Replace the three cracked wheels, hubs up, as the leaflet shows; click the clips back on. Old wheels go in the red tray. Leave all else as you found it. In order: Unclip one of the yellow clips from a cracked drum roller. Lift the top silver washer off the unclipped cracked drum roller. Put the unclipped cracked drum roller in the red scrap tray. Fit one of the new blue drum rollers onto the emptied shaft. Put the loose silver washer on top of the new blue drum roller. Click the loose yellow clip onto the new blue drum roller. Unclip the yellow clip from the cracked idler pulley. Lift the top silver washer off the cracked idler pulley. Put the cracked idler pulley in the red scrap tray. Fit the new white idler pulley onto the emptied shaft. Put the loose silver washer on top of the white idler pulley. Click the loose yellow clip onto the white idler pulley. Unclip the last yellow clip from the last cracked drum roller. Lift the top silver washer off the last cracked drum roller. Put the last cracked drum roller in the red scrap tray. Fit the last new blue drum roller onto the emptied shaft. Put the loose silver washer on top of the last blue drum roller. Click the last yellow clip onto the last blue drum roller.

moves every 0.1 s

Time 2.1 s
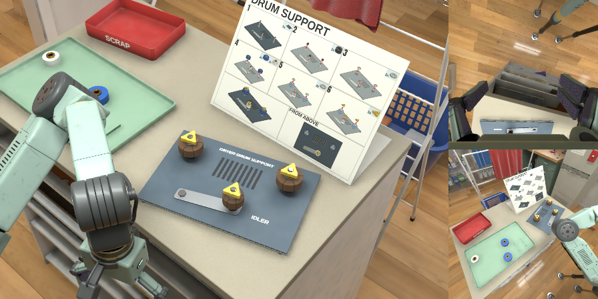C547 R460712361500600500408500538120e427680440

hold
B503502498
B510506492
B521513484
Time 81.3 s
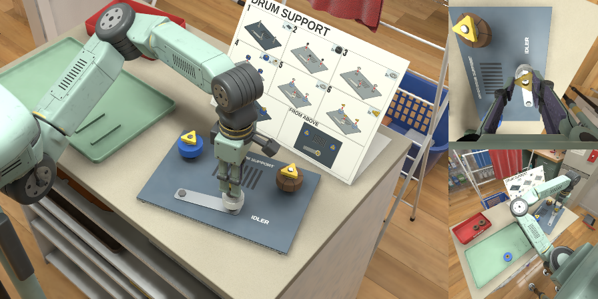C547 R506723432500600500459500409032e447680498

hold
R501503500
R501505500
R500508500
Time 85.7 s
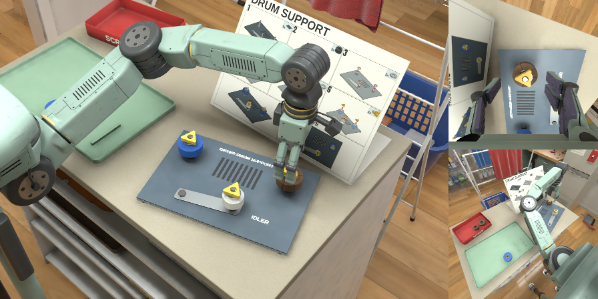C547 R537724446499600500460500409079e460685488

R500512500500500500460
R500508500500500500460
R500503499500500500460
R500501500
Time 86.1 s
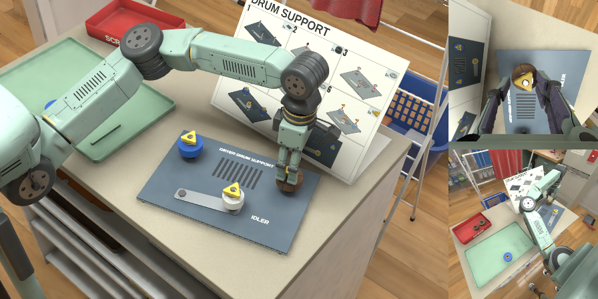C547 R536728446499600500460500408045e460686489

hold
hold
R500497500
R500494500
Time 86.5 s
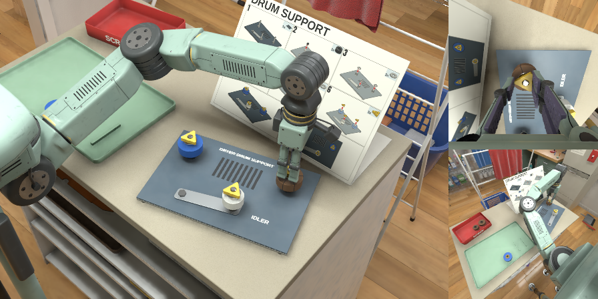C547 R537728446499600500460500409032e460686489

R500490500
R498489500
R490490504
R481492509
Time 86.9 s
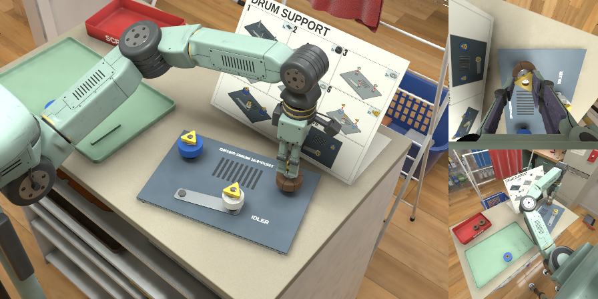C547 R535724446499600500460500409032e459684489

R472498513
R469508515
R473523512
R480536509
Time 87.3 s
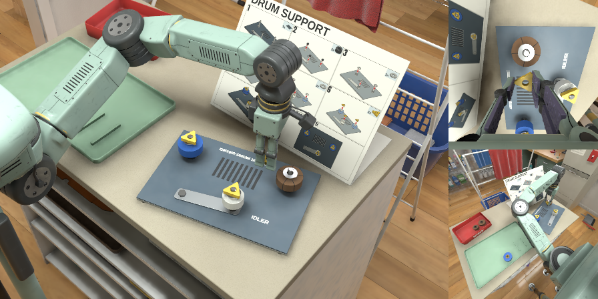C547 R524727452500600500460500408032e449685499

R489539505
R496534502
R499522500
R499513500
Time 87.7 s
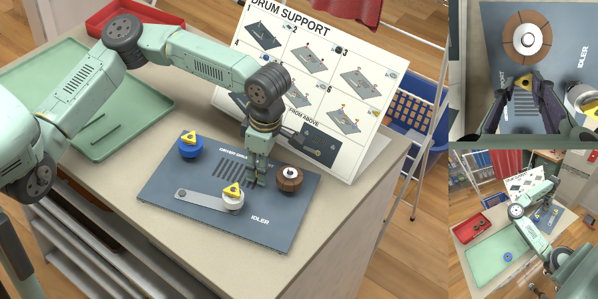C547 R521740453499600500460500409032e447691503

hold
R500502500
hold
hold
R500500500500500500540
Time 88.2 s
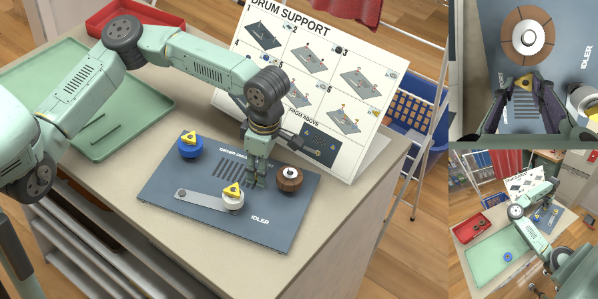C547 R520742453499600500460500408032e447691503

R500498500500500500540
R500494500500500500540
R501487500500500500540
R502476499500500500539
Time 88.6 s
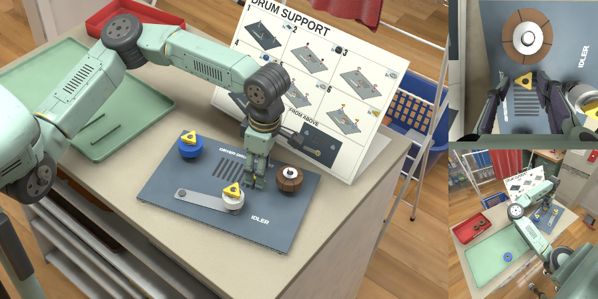C547 R521739453499600500460500409055e447690503

R506466497
R514461492
R524464487
R530474484
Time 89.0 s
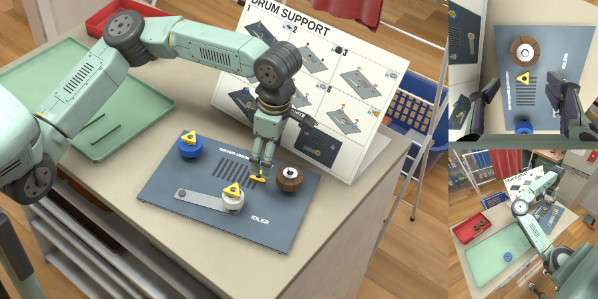C547 R526724450499600500460499408085e451684496

R531486484
R523501489
R514509493
R506509497
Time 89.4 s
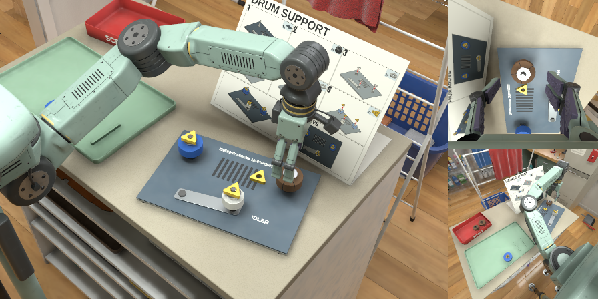C547 R536723445499600500460499409085e460683487

hold
hold
hold
R499510501500500499460
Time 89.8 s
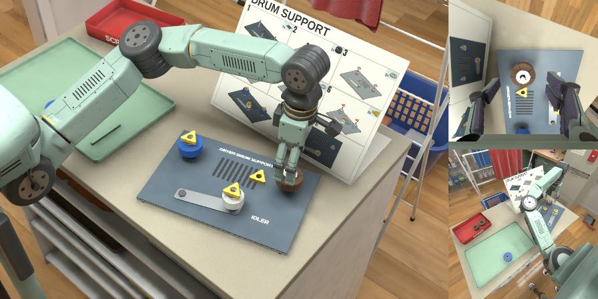C547 R536723445499600500460500409085e460684487

R499518500500500499460
R500518500500500500460
R500510500500501500460
R500504500500501500460
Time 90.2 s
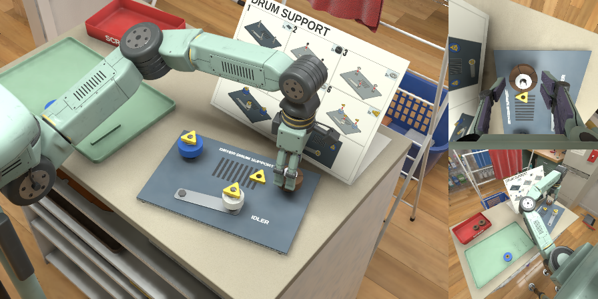C547 R536730445500600500459500409063e460686489

R500501500500500500460
R500500500500500500466
hold
hold
